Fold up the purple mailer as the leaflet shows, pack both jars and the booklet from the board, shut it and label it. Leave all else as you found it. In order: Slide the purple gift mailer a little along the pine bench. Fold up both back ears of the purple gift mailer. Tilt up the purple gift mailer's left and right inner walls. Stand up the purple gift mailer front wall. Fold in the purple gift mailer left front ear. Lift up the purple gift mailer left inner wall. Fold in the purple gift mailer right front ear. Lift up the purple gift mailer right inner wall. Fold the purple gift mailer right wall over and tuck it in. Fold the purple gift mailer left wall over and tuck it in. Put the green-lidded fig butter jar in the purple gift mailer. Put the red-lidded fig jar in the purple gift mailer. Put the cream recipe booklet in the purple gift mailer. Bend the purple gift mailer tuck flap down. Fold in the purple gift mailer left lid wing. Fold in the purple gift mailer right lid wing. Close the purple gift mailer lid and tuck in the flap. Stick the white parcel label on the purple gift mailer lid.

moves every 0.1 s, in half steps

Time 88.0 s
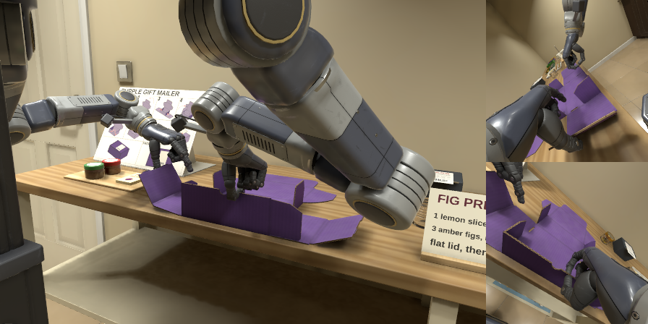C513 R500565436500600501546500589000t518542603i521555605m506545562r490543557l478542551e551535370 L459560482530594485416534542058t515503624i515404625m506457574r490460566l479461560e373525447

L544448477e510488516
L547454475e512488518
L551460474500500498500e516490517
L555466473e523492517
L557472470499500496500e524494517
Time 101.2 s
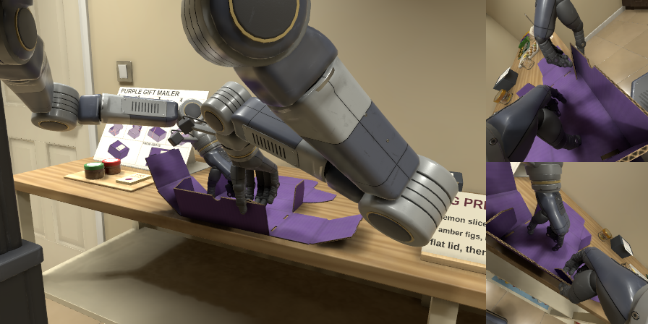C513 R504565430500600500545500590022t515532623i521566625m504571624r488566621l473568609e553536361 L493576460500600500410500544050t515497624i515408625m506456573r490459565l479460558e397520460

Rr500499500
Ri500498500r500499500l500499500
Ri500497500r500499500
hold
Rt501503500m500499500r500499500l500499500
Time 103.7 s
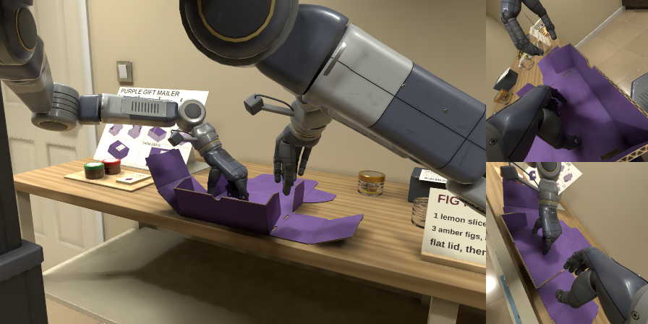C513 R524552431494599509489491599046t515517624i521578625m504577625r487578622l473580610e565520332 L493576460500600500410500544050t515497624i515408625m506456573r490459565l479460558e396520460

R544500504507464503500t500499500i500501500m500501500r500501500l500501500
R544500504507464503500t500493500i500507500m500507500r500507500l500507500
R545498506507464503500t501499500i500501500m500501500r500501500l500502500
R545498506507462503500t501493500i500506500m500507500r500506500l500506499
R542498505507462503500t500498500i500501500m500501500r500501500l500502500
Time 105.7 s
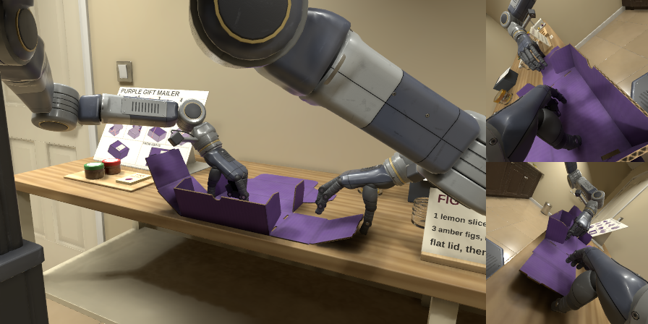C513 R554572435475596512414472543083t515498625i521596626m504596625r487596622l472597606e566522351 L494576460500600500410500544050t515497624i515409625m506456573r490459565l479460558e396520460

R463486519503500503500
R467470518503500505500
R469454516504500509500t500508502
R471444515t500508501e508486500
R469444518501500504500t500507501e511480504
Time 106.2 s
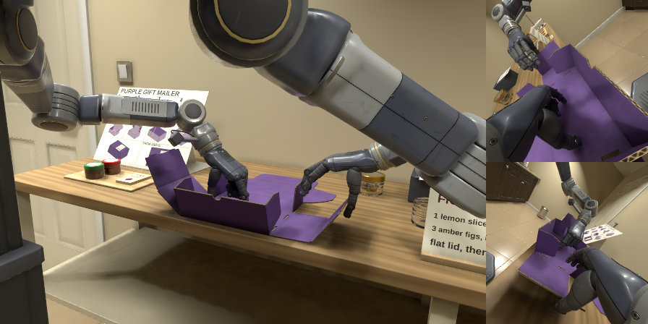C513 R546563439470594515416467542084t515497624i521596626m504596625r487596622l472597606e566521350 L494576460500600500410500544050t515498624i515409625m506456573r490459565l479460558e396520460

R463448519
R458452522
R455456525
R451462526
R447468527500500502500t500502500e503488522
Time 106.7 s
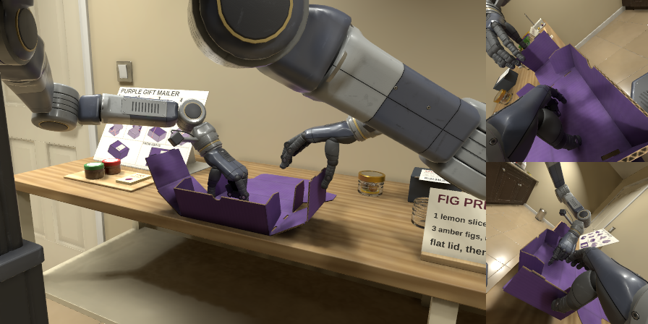C513 R535550445470594515416466542082t515499625i521596626m504596625r487596622l472597606e567518354 L494576460500600500410500544050t515497624i515409625m506456573r490459565l479460558e396520460

R445474527e501490522
R443482530503500505500e496500526
R443490530504500507500t500502500
R443496530505500511500
R443502530508500517500t500501500
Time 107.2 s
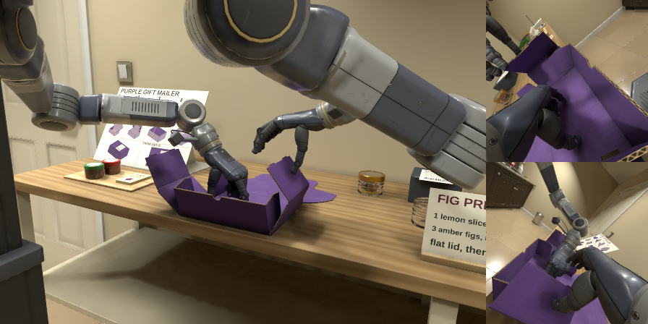C513 R519544452465592517418461541081t515500624i521596626m504596625r487596622l472597606e566518361 L494576460500600500410500544050t515497624i515409625m506456573r490459565l479460558e397520460

R460504522507500513500
Rt500499501
R499504502500500502500
Rt501498500
hold
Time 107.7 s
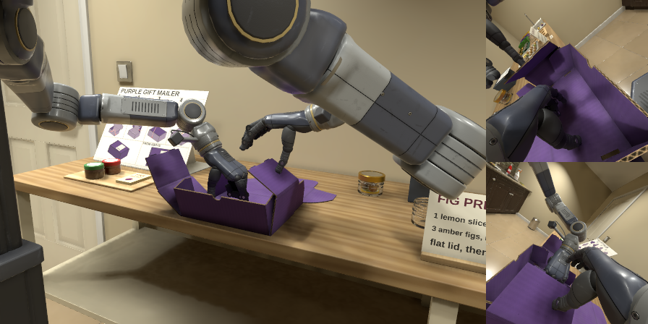C513 R513544455460589520420455540081t514500625i521596626m504596625r487596622l472597606e564521363 L493576460500600500410500544050t515497624i515408625m506456573r490459565l479460558e397520460

R506498501500500498500t501497499
R518474496492500485500e522458505
R532456495485500473500t500503500i500497500m500495500r500496500l500496502e534424515
R548462505484500469500t500505500e529414526
R560478519485500471500t500501500i500492500m500491500r500491500l500492503
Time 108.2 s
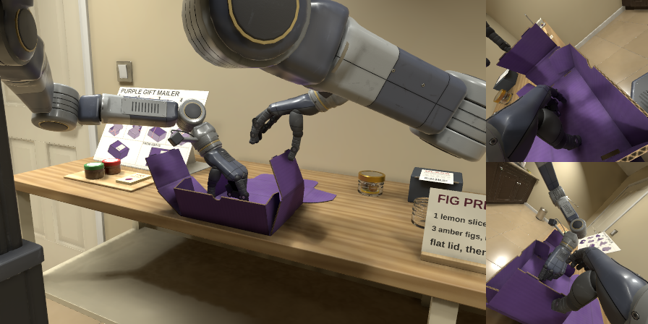C513 R521538454476596512414473543078t515500624i521593626m504592625r487593622l472594608e569508366 L493576460500600500410500544050t515497624i515408625m506456573r490459565l479460558e396520460

R555494524488500476500t500498500i500491500m500495500r500495500l500496501
R540506523492500483500i500491500m500495500r500495500l500496501
R525514519496500491500i500497500m500495500r500495500l500496500
R514518517497500495500i500496500m500495500l500494500
R510520516497500495500t500503501i500500499m500501500r500494500l500495500
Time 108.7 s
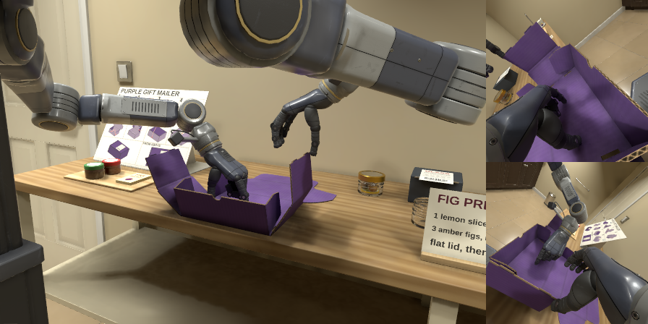C513 R531539460489599505411488544071t515498624i521583626m504583625r487584622l473585609e569501374 L493576460500600500410500544050t515497624i515408625m506456573r490459565l479460558e396520460

R508522517t500508501i500498500m500500499r500495500l500497500
R508522517499500496500t500514501i500496500m500498500l500498500
R508520517499500496500t500511500m500497500
R508520517499500496500t500513499i500493499m500496500r500498500l500498500
R510520516499500496500t500499499i500496500m500495500r500496500l500496500
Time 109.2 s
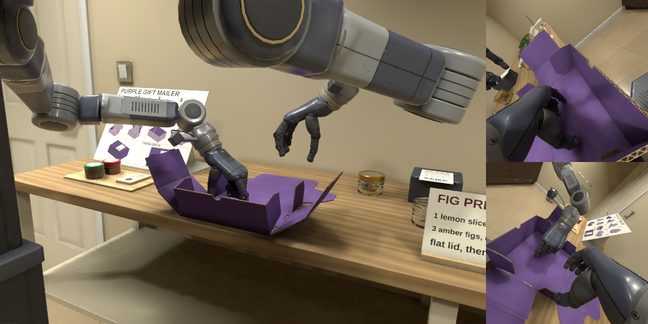C513 R534544464493600503411493544051t515513625i521577625m504581625r487579622l472581609e566501378 L493576460500600500410500544050t515497624i515408625m506456573r490459565l479460558e396520460

R510520516497500497500t500503499m500495500
R510520516497500497500t500504499i500497500m500495500r500496500l500496500
R508520517499500496500t500505500m500496500
R508520517499500496500t500505500i500496500m500495500r500496500l500497500e492494518
R508520517499500496500t500504500i500498500
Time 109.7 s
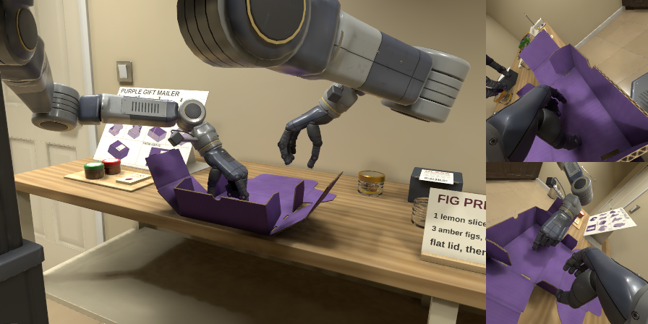C513 R536549467496600502410496544041t515517624i521573625m504573625r487574622l472575609e564501383 L493576460500600500410500544050t515497624i515408625m506456573r490459565l479460558e396520460

R510520518499500494500t499504500i500497500m500496500r500497500l500496500
R510520516t499504500r500498500l500497500
R508518515497500497500t500504500
R504512509t500504500i500498500m500499500
Rt501509498i500495499m500497499
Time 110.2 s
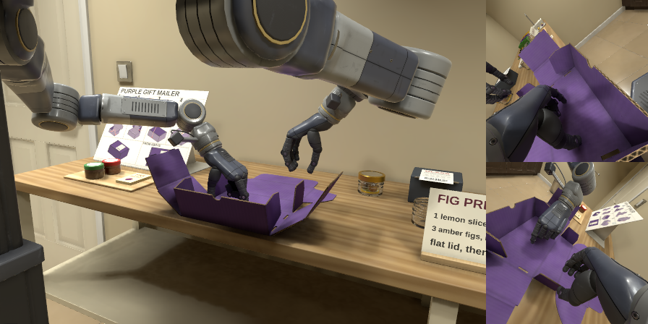C513 R538554472500600500410500544030t515524624i521569625m504569625r487570622l472571609e561501388 L493576460500600500410500544050t515497624i515408625m506456573r490459565l479460558e396520460

Rt500502500i500499500m500499500
Rt500498500i500502500m500501500
R500506500i500502501m500501501r500497500l500497500
R502526500t500504499i500497500m500499500
R504544499t500503500i500497500m500496500r500496500l500496500
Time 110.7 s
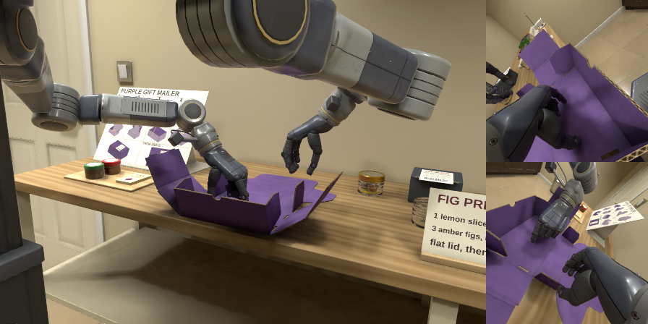C513 R538555471500600500410500544028t515525624i521568625m504568625r487568622l472570609e561503387 L493576460500600500410500544050t515497624i515408625m506456573r490459565l479460558e396520460

R502548500500502500500i500496500m500495500r500496500l500497500
R500540502t500501501
R500522502t500504500i500497500m500499500
Rt501516496i500491498m500496499
Rt500503499i500498499m500499499
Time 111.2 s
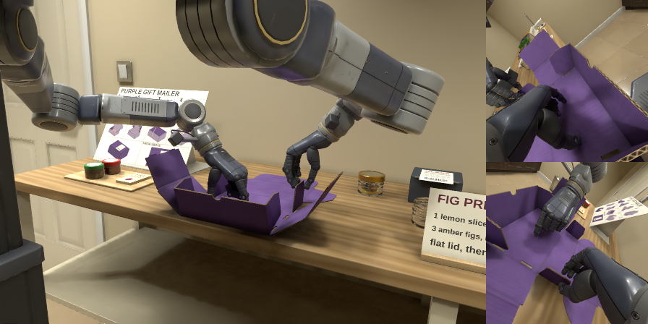C513 R539565471500600500411500545012t516534623i521560625m504562625r487564622l472566609e559507388 L493576460500600500410500544050t515497624i515408625m506456573r490459565l479460558e396520460

Rt500506498i500496499m500496499r500498500l500497500
Rt499495502i500502501m500501501
R500502500t500504499i500497499m500499500
Rt501513496i500493498m500497499
Rt500496502i500503501m500500501
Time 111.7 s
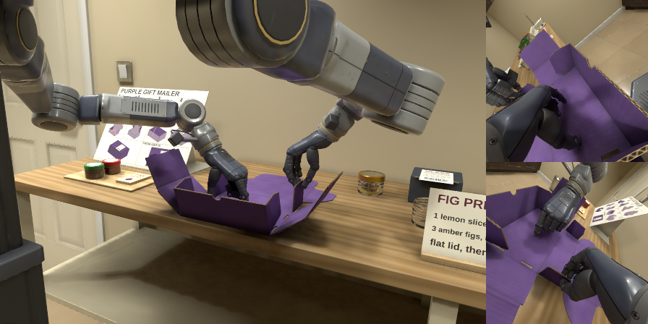C513 R539565471500600500411500545002t515541622i521556624m504560624r487562622l472563609e559507387 L493576460500600500410500544050t515497624i515408625m506456573r490459565l479460558e396520460

Rm500502501r500497500l500497500
Rt500501500i500499500m500499500r500494500l500495500
Rt502518493i499490497m500494498r500496500l501497500
Rt503529487i499484494m500491497
Rt500497501i500501500m500501500r500498500l500497500
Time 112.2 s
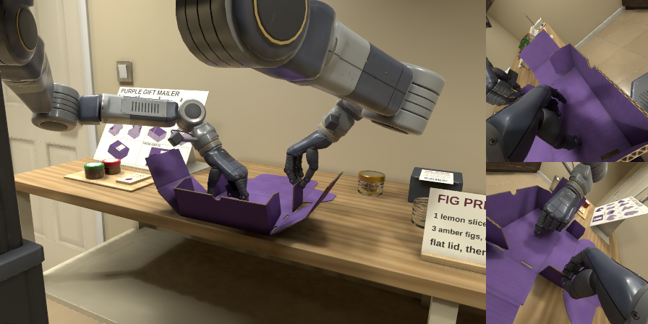C513 R539565471500600500411500545000t516543621i520556624m504557624r487557622l473559609e559507387 L493576460500600500410500544050t515497624i515408625m506456573r490459565l479460558e396520460

Rt501506498i500494498m501498499
Rt502517492i500488495m501495498
Rt503525487i499485494m500493497
R500498498502500500500
R492488485511500495500t503524488i499484493m500492497r500499500l500499500e524498463
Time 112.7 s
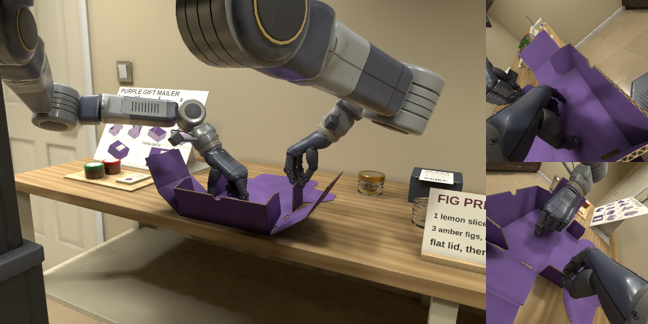C513 R539565471500600500411500545000t515544621i520556624m504557624r487555622l472556609e559507387 L493576460500600500410500544050t515497624i515408625m506456573r490459565l479460558e396520460

R485480471520500489500i500483493r500498500e540500433
R480480459524500488500i500482492m501491496l500498500e539506421
R477486456524500488500t504524487r500498500e531510423
R475494455524498488500e523512425
R473500453524498488500
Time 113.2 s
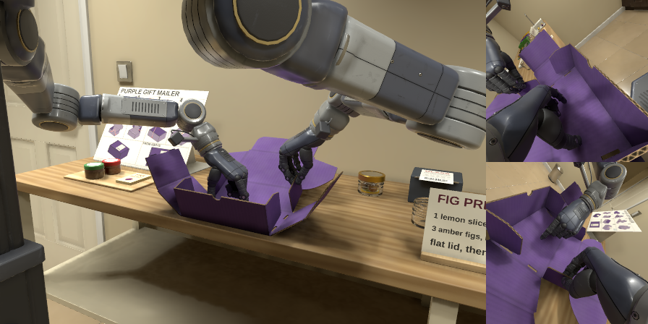C513 R534561463512597523411500545000t514544622i517556624m504556624r487553622l472554609e569509367 L494576460500600500410500544050t515497624i515408625m506456573r490459565l479460558e396520460

R472508451522500489500t505525487i503481492r501495498
R474516449522500489500
R474524449520500489500
R476532452518500490500t505528485i500484493m500494498r501498500e493526436
R480538457516500490500e488528441
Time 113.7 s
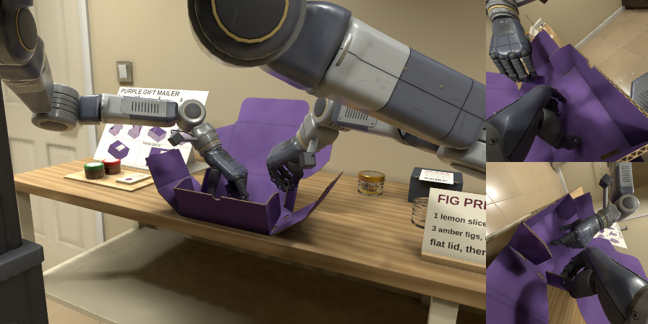C513 R529561453522587545411500545000t514541623i521553624m504554623r487552620l472554609e569515348 L493576460500600500410500544050t515497624i515408625m506456573r490459565l479460558e397520460

R484540465515500492500e484532448
R491536479507500496500i497486493m501496498r501495498
R496532491
hold
Rt506528485i499483492m500494498r500495498
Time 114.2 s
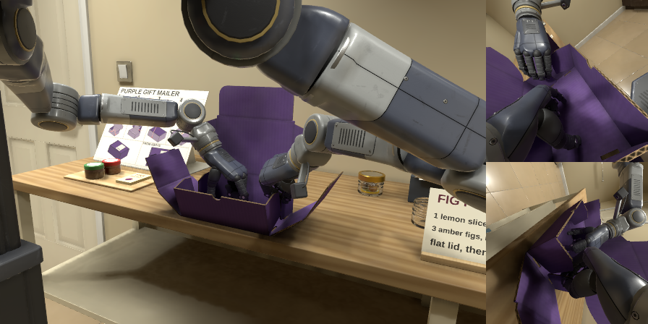C513 R525567447526580554410499544000t514543622i521555625m505555623r488554622l472554609e566520339 L493576460500600501410500544050t515497624i515408625m506456573r490459565l479460558e397520460

hold
hold
hold
L492494500
L491452498e496464517
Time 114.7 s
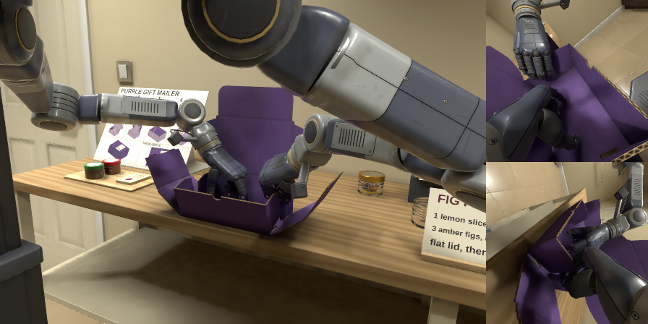C513 R525567447526580554410499544000t515543622i524555625m504555624r487553622l472554609e566520339 L492576460498600501411498545052t515498624i515407625m506456573r490459565l479460558e396519460

L500412498t500502500i500499500m500500501r500500501l500501501e497448523
L497400495i500499500e497448521
R503512497 L495422495
L495466497
Rt506528485i495482491m500495498r501495498 L498494499
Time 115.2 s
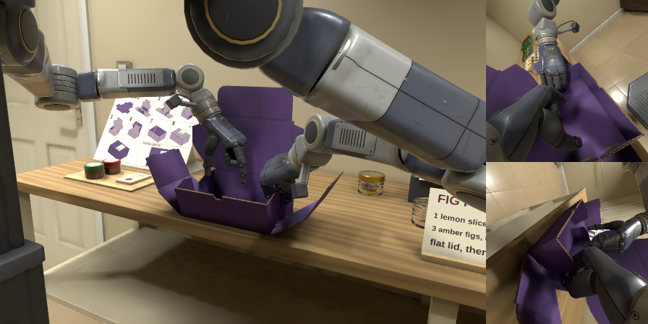C513 R526567447526580554410499544000t516543622i525555625m504555624r487554622l472554609e567520339 L492557459497600502411497545054t515500624i515406625m506457574r490459565l479461559e395509464

hold
R500500498500500500500
L500500498
hold
R500506498
Ri494481490
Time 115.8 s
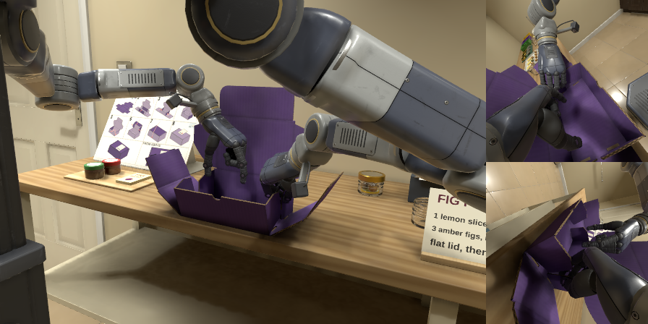C513 R526567447526580555410499544000t517543623i526554625m504555624r487554622l472554609e566520339 L492557459497600501411497545054t515500624i515406625m506457574r490459566l479461559e395509464

R500508498 L498492499
R501514498496500499500 L496472499500500498500
R503516497 L489458498497500495500
R506516499496502499500 L475464500489500486500
L462478503482498477500
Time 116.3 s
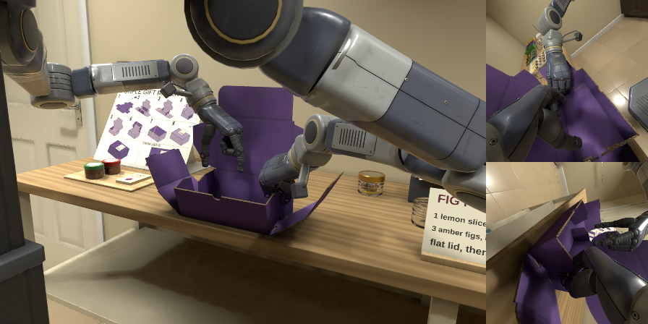C513 R525567447526580554410499544000t515543622i521555625m504555624r487554622l472554609e566520339 L489550459502600498411503545054t515500624i515406625m506457574r490459566l479461559e391509463

R504512501 L455488502479498472500e435548460
L453492503479498472500
L455494502481500474500
L455494500481500474500
L455492500480498474500
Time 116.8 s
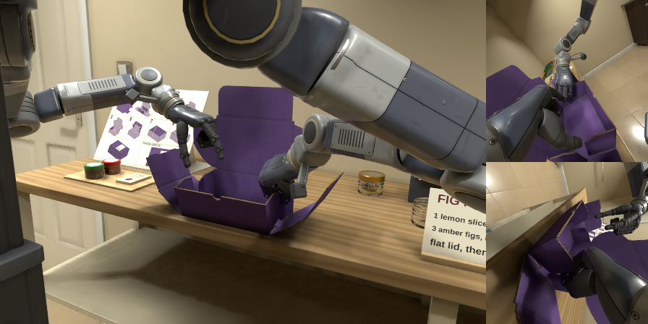C513 R525568447526580554410500544000t515543622i521555625m504555624r487553622l472554609e566520339 L479547459526595481414531541054t515500624i515406625m506457574r490459566l479461559e375523450

L461494501482498477500
L480498501491500486500
hold
hold
hold
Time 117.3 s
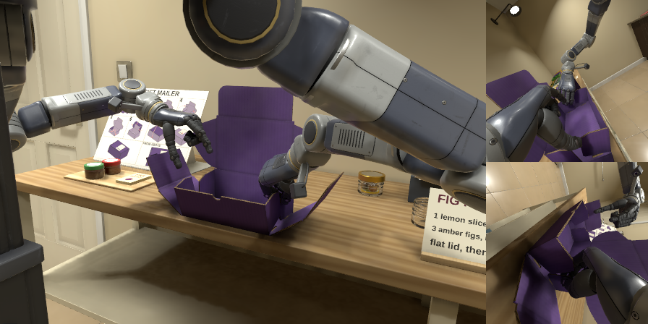C513 R525568447526580554410500545000t515543622i521555625m504555624r487553622l472554609e566520339 L473546459539588472420547536054t515500624i515406625m506457574r490459566l479461559e372530443

L500500498
Lt509496501i500495499m500500503r500500501
Lt536476499i502485496m499497521r500502509l500500502
Lt554449484i507466485m497462549r498488539l499498520
Lt545428465i509458475m498409536r493442552l491470543
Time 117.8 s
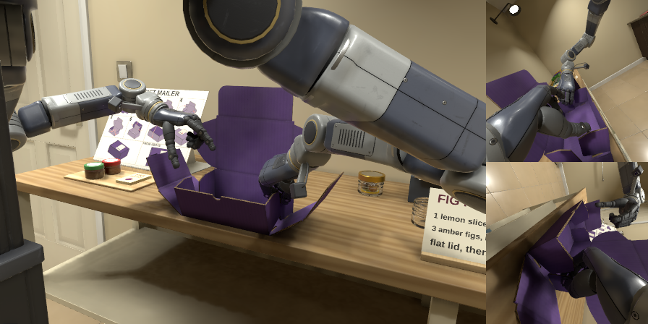C513 R525568447526580554410500544000t515543622i521555625m504555624r487553622l472554609e566520339 L473546459539588472419547536042t553476622i518388620m505450603r490461582l478462566e372529443

Lt509424454i508472480m499402504r493400521l481427529
Lt484445465i505487488l483422502
Rt508528485m501496498 Li502496495m501479486l488451483
Lt489493497i501497496m501491492r500490492l499484487
Lt495498500m500494494r500493493l500496495
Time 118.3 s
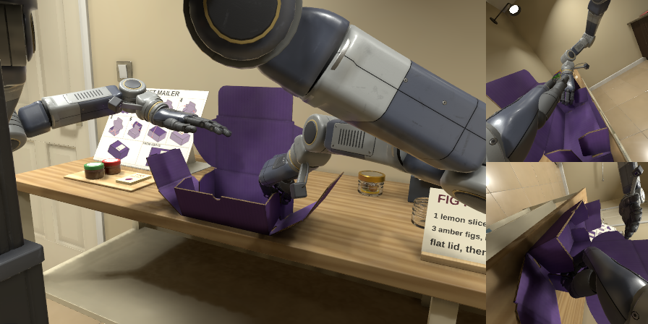C513 R525568447526580554410500544000t516543622i521555625m504555624r487553622l472554609e566520339 L473546459539588472419547536028t558397575i526358598m504351606r483361603l459379588e372529443

L501526498t498499500l501500500e501504496
L504560493498500500500r500496496l500498497e505518486
L506580490
L506584490499500502500
L506580490
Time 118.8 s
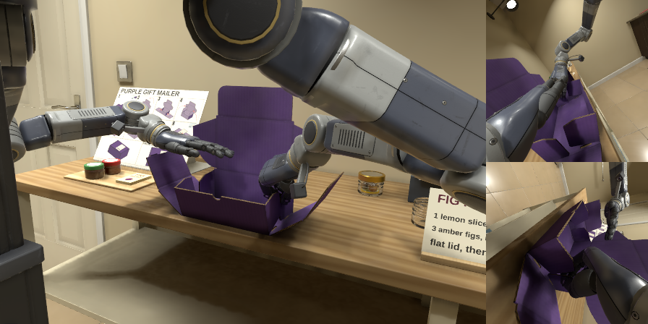C513 R525568447526580554410500544000t516543622i521555625m504555624r487553622l472554609e566520339 L474561458538588471419547535030t556396575i527357596m504347602r483355597l461380589e374535439

L506572492e513520487
L505556497500502500500t501500500
L505536503
L507520511498500500500t499500500
L508512519t497499500
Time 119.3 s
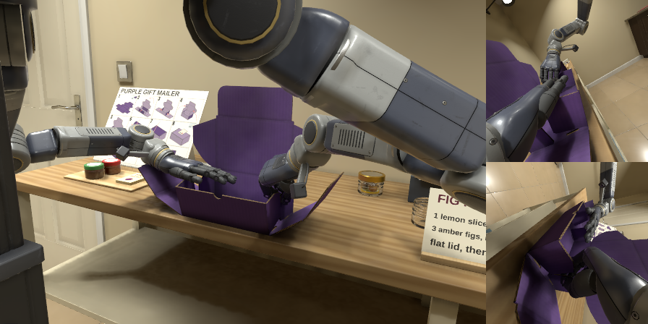C513 R525568447526580554410500544000t516543622i521555625m504555624r487553622l472554609e566520339 L476574458538588470419547535030t557397574i527357596m504347602r483355597l461380589e378538438

L511514520t499500500
L513514520500500502500t499499500
L509516514497500503500t501501500
L505518505491500504500t502501500
L501518498493500504500
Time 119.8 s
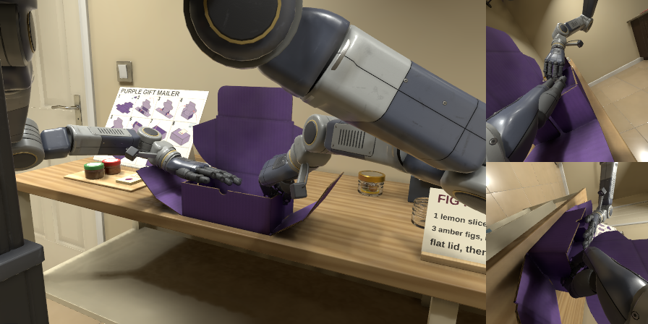C513 R525568447526580554410500544000t516543622i521555625m504555624r487553622l472554609e566520339 L478577463535587466418546533029t553396574i527357596m504347602r483355597l461380589e383537443

L501522494t501500500
Rt507527485i498479489m500496499 L498526492498500500500l499497496
L498532490496500501500t502501500l499497495
Lt504502500l499497495
L498532492t505502500l499497495
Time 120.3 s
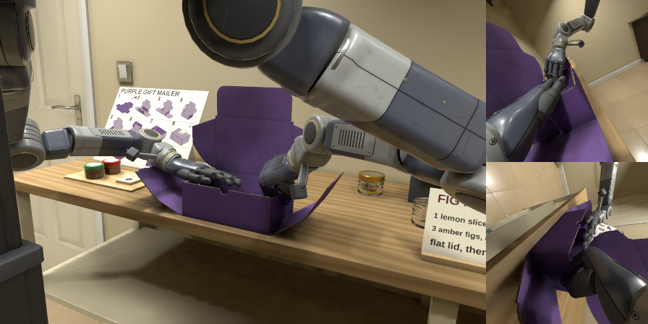C513 R525568446526580554410500544000t516543622i521555625m504555624r487553622l472554609e566520340 L478577463535587465418547532028t552395574i527357596m504347602r483355597l460379587e383537442

Lt504502500l500497495
Lt505502500l500498495
Rt506525487i498481491 Lt504501501
Rt503512495i499491496m500498499r500498499 Lt503501501l500500498
R505506503t500499500i499500500m500501500r500501500 L498530492498500500500t504502501l499499498
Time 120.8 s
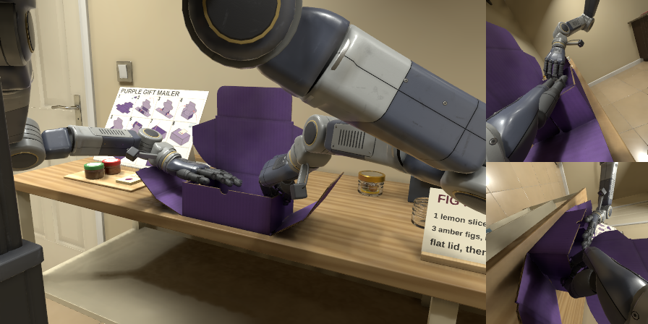C513 R525568447527580554410500545000t516543622i524555625m504555624r487553622l472554609e566520340 L478577462535587465418546533030t557396574i527357596m504347602r483355597l460377583e383537442

Rt500499500i498502500m500502500r500502500l500502500 L501530494500500500500t501501501
R507504503i499500500m500501500r501500500l500501500 L501530496501502498500e503504495
R504500501t500499500i500501500m500501500r500501500l500502500 L501530496501502498500t502501501l500500501
R500498500t500499500i500502500m500502500r500502500l500502500 L501530494501500498500t503502501
R494486493t499491501i500507500m500507501r500506500l500510500 L499530494501500498500t503502501l501501502
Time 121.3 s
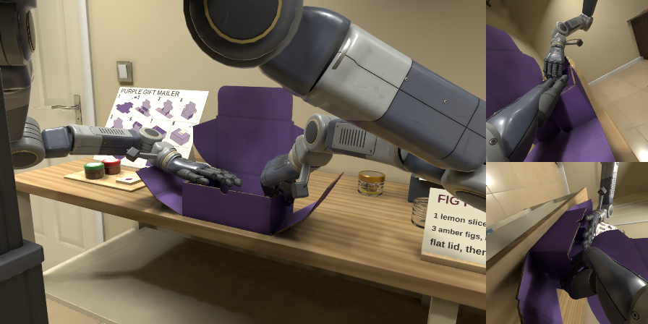C513 R526568447527581553411500545003t516540623i522558625m504558624r487556622l472556609e567520340 L478577463536587467418546534031t559397574i527357596m504347602r483355597l459376583e383537443

R490470482t499494501i500502500m500502501r500506500l500507500
R488460474t500489501i500507500m500507500r500510500l500510500 L498530492t499500500
R488460474t500496501i500501500m500501500r500503500l501503500 Lt498499500l500500501
R491460478499500502500t500491500i500508500m500508500r500508500l501508500 Lt498499500
R497462480495498505500t500498500i499501500m500502500r500501500l500502500 Lt499500501
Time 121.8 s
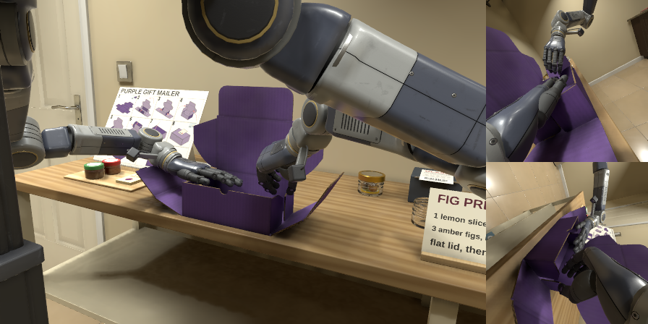C513 R523558440526581552411500545022t515529624i522565625m504565625r488566622l473568609e568517335 L479577463536588468418546534030t558396574i527357596m504347602r483355597l460376584e383537443

R513466485487498513500t500492500i499507500m500508500r500507500l500507500 Ll500501501
R527470492480498521500t500498500i500502500m500502500r500501500l500501500 Lt498500501
R534470496477496526500t500493500i500507500m500507500r500507500l500507500 Ll500501501
R534470498477496526500t500498500i500502500m500501500r500502500l500502500e511478512
R534468496477496526500t500493500i500506500m500506500r500507500l500507500e510480516 Lt500501501
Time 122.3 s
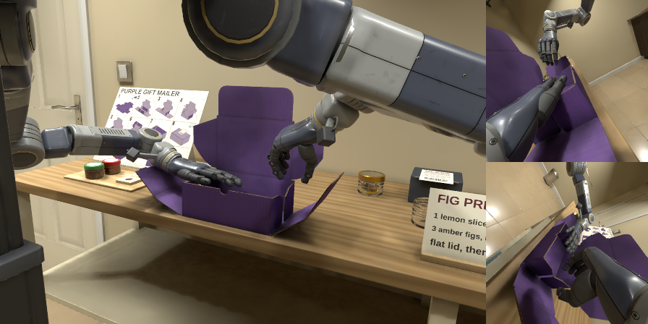C513 R529550437510591540410491543036t515522624i521573625m504573625r487573622l472575610e571509336 L479577463536588468418546534029t555396574i527357596m504347602r483355597l460377585e383537443

R534470496477496526500t500498500i500501500m500501500r500501500l500501500e507486519
R534470496477496526500t500494500i500506500m500506500r500506500l500506500e505488523
R534472496475496526500t500499500i500501500m500501500r500501500l500501500e506488527 Lt500500501
R539476493477496526500t500494500i500506500m500506500r500506500l500505500e505490523
R545480490481496523500e504490518 Lt501501501l500500499
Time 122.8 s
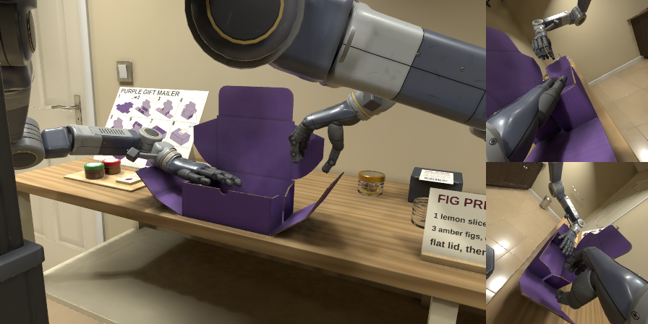C513 R539542434483597517413477543048t515516624i521578625m504578625r487579622l472581610e573506342 L478577463536588468418546534029t555396574i527357596m504347602r483355597l460378586e383537443

R559494478490498519500e500500500 Lt501501501
R576510466499500515500e495512481 Ll499500500
R583520460505500513500e492520475
R579524461507500513500e492520483 Ll500500501
R557534472
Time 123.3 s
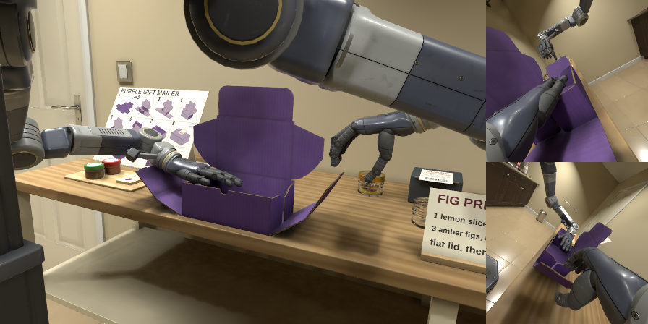C513 R558544425468593517417464542055t515512624i521582625m504582625r487583622l472584610e571509339 L479577463536588468418546534030t557397575i527357596m504347602r483355597l460378585e383537443

R529548485 Lt499500500l500499500
R507558496497500497500
R497560503497500495500 Ll500501501
R495542503497500495500e497508505 Ll500500499
Lt499500500l500499498
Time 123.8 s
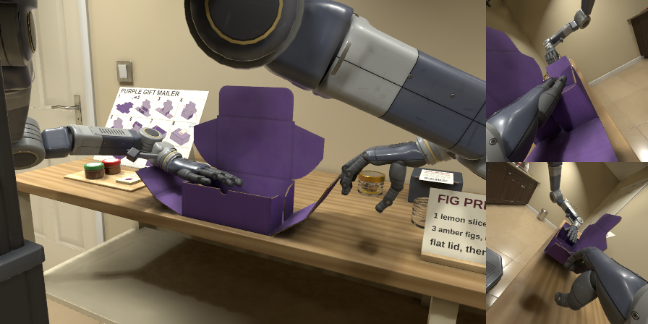C513 R562557423469594516417465542055t515512624i521582625m504582625r487583622l472584610e570514339 L479577463536588468418546534029t554396574i527357596m504347602r483355597l460379587e383537443

hold
Ll500498496
Lt501500500l500497496
R498500500 Ll500497495
Ll499498495
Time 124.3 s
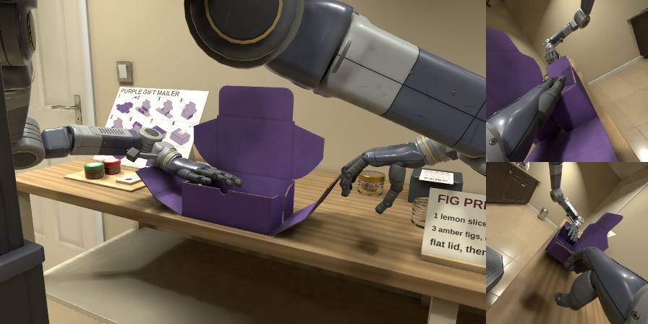C513 R562558423470594515416466543055t515512624i521582625m504582625r487583622l472584610e570513339 L479577463536588468418546534028t553395573i527357596m504347602r483355597l461378586e383537443

R496500501 Lt502501501l499498495
Lt503502501l500500498
Lt503502501l500499498
Lt503502501
R498498500 Ll499500500
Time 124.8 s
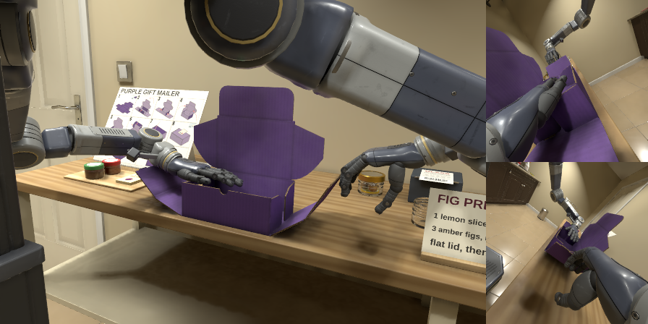C513 R562558423470594515416466543055t515512624i521582625m504582625r487583622l472584610e570513339 L479577463536588468418546534029t555396574i527357596m504347602r483355597l460376582e383537443

Lt503502501l500500501
R492498502503500503500
R475498508507500513500 Lt503502501l500501501
R458498514509500521500 Lt504502501l500501501
R453496517511500522500 Ll500501501
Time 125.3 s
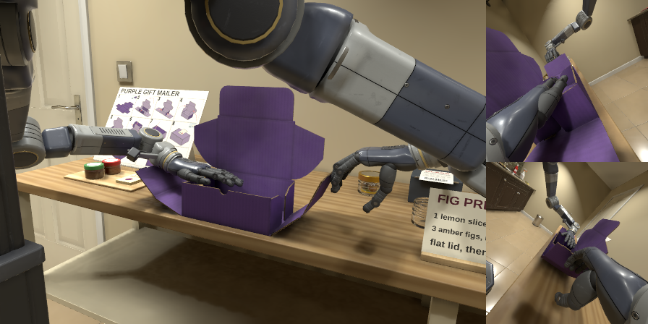C513 R555557425460589520421455541055t515512624i521582625m504582625r487583622l472584610e568517339 L479577463536588468418546534030t557397574i527357596m504347602r483355597l460377584e383537443

R451494520511502520500e486528501 Ll500500501
R452492522507502513500e490518502 Lt501501500l500500501
R454492523504500507500e493514506 Ll500499499
R452492524504500507500e494514510 Lt501500500l500501501
R452494524501500506500 Lt499499500
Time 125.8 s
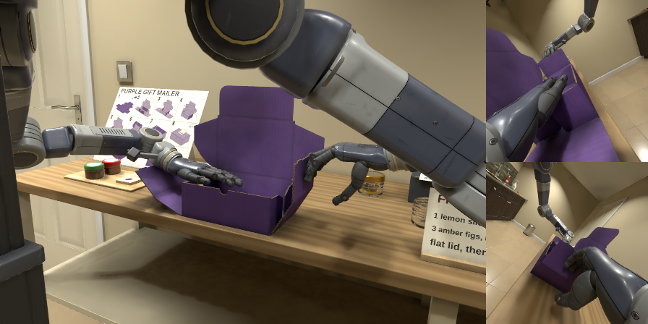C513 R542555431450583526426444538055t515512624i521582625m504582625r487583622l472584610e565523340 L479577463536588468418546534030t558397573i527357596m504347602r483355597l460377584e383537443

R452498524501500504500 Lt498499500
R452504524503500503500 Lt498500500l501501502
R458510522503500503500
R460512522503500503500e493512512 L497526495t500501501
R462514521 L496520493498500500500t503502501
